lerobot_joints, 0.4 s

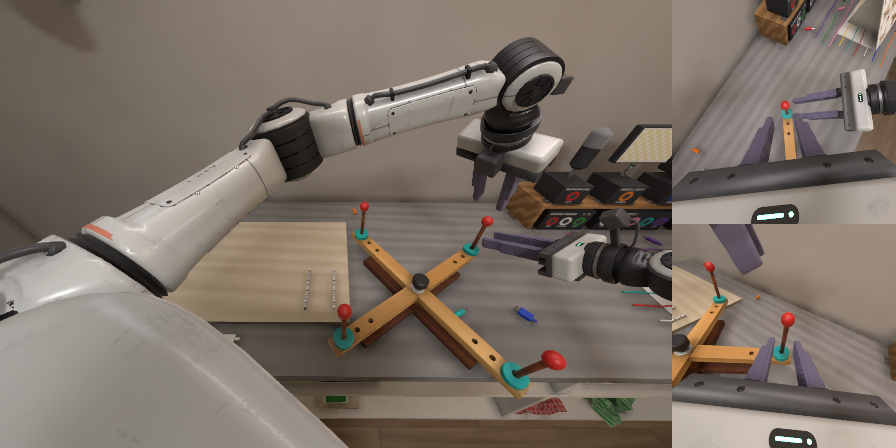R joints 79 30 -90 61 136 -35 117, 688 -38 142, 40 78 -48, 89 -46 0, 35. L joints 96 12 -76 69 71 -82 -142, 650 15 266, 47 -15 -87, -31 -95 0, 38. Torso joints 349. Base. Head 36 40. Camera 139 49 528, 62 44 -64, 58 -81 0
{"right_j1.pos": 78.5, "right_j2.pos": 29.7, "right_j3.pos": -89.8, "right_j4.pos": 60.9, "right_j5.pos": 136.4, "right_j6.pos": -34.9, "right_j7.pos": 116.9, "right_grip.pos": 27, "left_j1.pos": 95.6, "left_j2.pos": 12.1, "left_j3.pos": -76.4, "left_j4.pos": 68.7, "left_j5.pos": 71.2, "left_j6.pos": -82.2, "left_j7.pos": -142.4, "left_grip.pos": 30, "t1.pos": 349.2, "forward.pos": 0.0, "left.pos": 0.0, "turn_left.pos": 0.0, "pan.pos": 35.5, "tilt.pos": 40.1}

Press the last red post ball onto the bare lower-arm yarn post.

{"right_j1.pos": 79.4, "right_j2.pos": 29.9, "right_j3.pos": -86.4, "right_j4.pos": 53.0, "right_j5.pos": 138.5, "right_j6.pos": -55.8, "right_j7.pos": 104.7, "right_grip.pos": 27, "left_j1.pos": 95.7, "left_j2.pos": 12.1, "left_j3.pos": -76.4, "left_j4.pos": 68.8, "left_j5.pos": 71.2, "left_j6.pos": -82.2, "left_j7.pos": -142.3, "left_grip.pos": 30, "t1.pos": 349.4, "forward.pos": 0.1, "left.pos": 0.0, "turn_left.pos": 0.0, "pan.pos": 35.5, "tilt.pos": 40.1}
